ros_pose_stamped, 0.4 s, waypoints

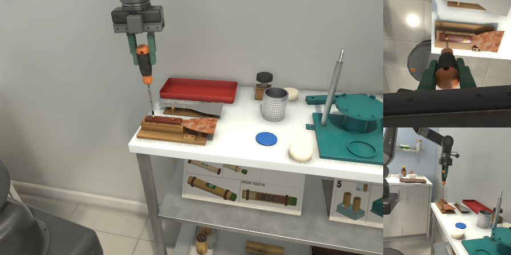R 518 -60 224, 0 0 -100, 33 -94 0, 31. Base. Camera -61 -446 492, 74 34 -58, 39 -92 -5
pose: {position: {x: 0.5176, y: -0.0598, z: 0.2242}, orientation: {x: -0.986, y: -0.169, z: 0.000, w: 0.000}}
gripper: {position: 0.0309}
base: {forward: 0.0000, left: 0.0000, turn_left: 0.000}

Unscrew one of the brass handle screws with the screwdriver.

pose: {position: {x: 0.5183, y: -0.0569, z: 0.2232}, orientation: {x: -0.955, y: 0.295, z: 0.001, w: 0.000}}
gripper: {position: 0.0000}
base: {forward: 0.0005, left: -0.0002, turn_left: 0.000}
